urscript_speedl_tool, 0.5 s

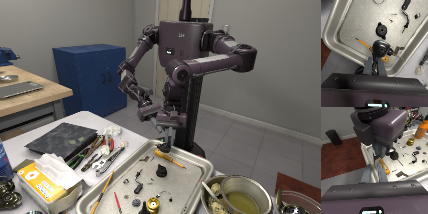R 27 426 674, 57 50 -65, -75 0 -66, 17. L 57 441 606, -2 99 -14, -99 -1 10, 12. Camera 526, 2 43 90, 100 -5 0

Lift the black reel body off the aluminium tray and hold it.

speedl(in_tool([-0.001, 0.000, 0.066, 0.01, 0.05, 0.00]), a=5) # right
rq_move(216) # right
speedl(in_tool([0.000, 0.000, 0.000, 0.00, 0.00, 0.00]), a=5) # left
rq_move(255) # left
